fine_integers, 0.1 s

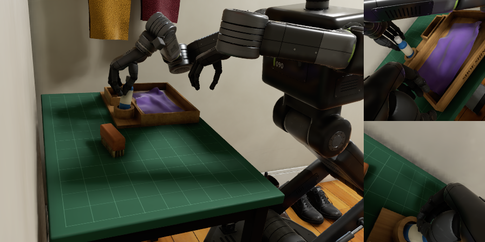R 540 -212 95, 1 -1 -100, 98 -18 1, 0, tips 17 45 121, 20 55 124, 4 55 124, -12 60 121, -27 54 110. L 288 -167 122, 0 0 -100, -93 38 0, 32, tips 15 -23 124, 21 -70 126, 4 -70 125, -13 -71 122, -28 -72 110. Base. Camera 773 757 431, -38 -84 -39, -92 38 9
54019,-21171,9452,24031,20098,23,0,1682,4476,12091,2034,5471,12430,417,5480,12415,-1232,5979,12087,-2737,5430,10959,28761,-16737,12188,17500,-26041,3,3179,1471,-2324,12429,2102,-7015,12558,434,-6993,12538,-1282,-7071,12174,-2759,-7232,10954,0,0,0

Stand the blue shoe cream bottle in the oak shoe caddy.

53951,-20998,9409,24033,20099,20,551,1482,3476,12391,2134,5971,12530,417,6080,12515,-1232,6179,12187,-2737,5930,10859,28792,-16725,12182,17505,-26042,3,3198,1491,-2337,12431,2099,-7019,12556,437,-6997,12535,-1279,-7076,12171,-2755,-7248,10954,-1,-1,1
